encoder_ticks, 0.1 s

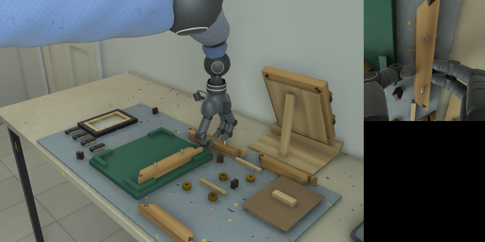R joints 92 27 -114 70 -69 9 133, 931 -232 26, 1 0 -100, 100 4 1, 27, tips 0 -26 158, 15 24 159, -15 24 160. Torso joints 722. Base. Camera 154 -921 614, 61 66 -44, 73 -68 -1
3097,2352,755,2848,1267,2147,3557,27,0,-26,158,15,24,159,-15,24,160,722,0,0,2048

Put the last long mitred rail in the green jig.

3111,2356,754,2867,1261,2152,3538,10,0,-19,156,15,18,157,-15,18,158,725,0,0,2048
